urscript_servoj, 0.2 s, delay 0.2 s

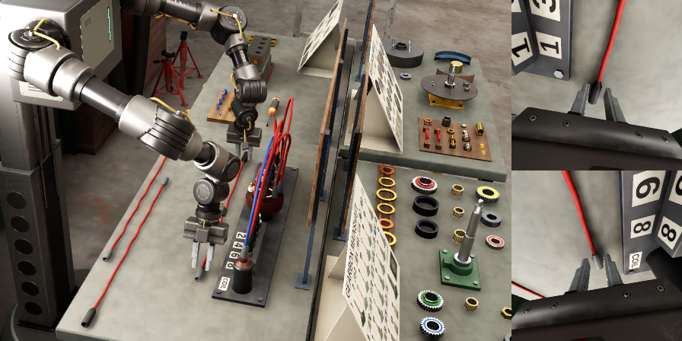R joints 76 15 -126 75 -67 -12 68, 505 -276 30, -1 -34 -94, 100 -3 0, 26. L joints 74 23 -120 78 -65 -16 60, 505 303 30, 0 26 -96, -100 0 0, 28. Torso joints 878. Base. Camera 810 -1589 1219, -11 83 -55, 98 18 7
servoj([1.3232, 0.2549, -2.1968, 1.3107, -1.1768, -0.2086, 1.1883]) # right
rq_move(194) # right
servoj([1.2983, 0.4047, -2.0958, 1.3694, -1.1332, -0.2723, 1.0390]) # left
rq_move(190) # left
set_torso([0.878])
set_base([0.000, 0.000, 0.0000])

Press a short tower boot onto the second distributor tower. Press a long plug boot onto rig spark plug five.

servoj([1.2943, 0.2561, -2.2056, 1.2742, -1.1452, -0.2219, 1.1634]) # right
servoj([1.2683, 0.3988, -2.1026, 1.3186, -1.1009, -0.2716, 1.0022]) # left
